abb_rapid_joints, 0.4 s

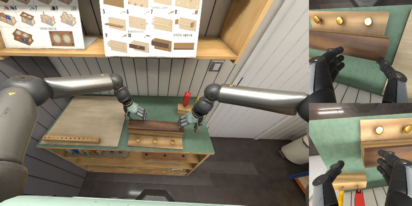R joints 88 43 -107 103 -64 -7 58, 529 -196 1013, 9 10 -99, -1 99 10, 84, tips 0 -51 145, 23 51 147, 0 50 147, -23 51 147. L joints 88 33 -108 87 -60 9 52, 572 137 1017, -2 -25 -97, 4 97 -25, 86, tips 0 54 147, 23 -49 147, 0 -49 147, -23 -49 147. Torso joints 917. Base. Head 2 47. Camera 140 4 1643, 68 3 -74, 4 -100 0
T_ROB_R: MoveAbsJ [87.7,43.1,-106.9,102.8,-64.3,-7.4,57.9], vmax, fine, tool0;
T_ROB_R: g_MoveTo 84.0;
T_ROB_R: Set_thumb [0.0,-51.2,145.2];
T_ROB_R: Set_index [23.0,50.6,146.8];
T_ROB_R: Set_middle [0.0,50.5,146.8];
T_ROB_R: Set_ring [-23.0,50.5,146.8];
T_ROB_L: MoveAbsJ [88.4,33.4,-107.9,86.6,-59.9,8.7,52.0], vmax, fine, tool0;
T_ROB_L: g_MoveTo 85.7;
T_ROB_L: Set_thumb [0.0,54.0,146.6];
T_ROB_L: Set_index [23.0,-49.4,146.6];
T_ROB_L: Set_middle [0.0,-49.4,146.8];
T_ROB_L: Set_ring [-23.0,-49.4,146.9];
Set_torso [917.0];
Set_base [0.0,0.0,0.0];
Set_head [2.3,47.0];

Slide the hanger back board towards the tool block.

T_ROB_R: MoveAbsJ [79.4,57.6,-109.8,119.0,-40.1,-21.5,45.7], vmax, fine, tool0;
T_ROB_R: g_MoveTo 83.8;
T_ROB_R: Set_thumb [0.0,-51.4,145.1];
T_ROB_R: Set_middle [0.0,50.7,146.8];
T_ROB_R: Set_ring [-23.0,50.2,146.8];
T_ROB_L: MoveAbsJ [89.4,43.2,-108.1,99.5,-54.8,3.8,52.1], vmax, fine, tool0;
T_ROB_L: g_MoveTo 84.1;
T_ROB_L: Set_thumb [0.0,52.4,145.1];
T_ROB_L: Set_index [23.0,-49.8,146.5];
T_ROB_L: Set_middle [0.0,-49.8,146.8];
T_ROB_L: Set_ring [-23.0,-49.8,146.9];
Set_torso [918.7];
Set_base [-0.3,0.1,0.0];
Set_head [2.2,47.0];
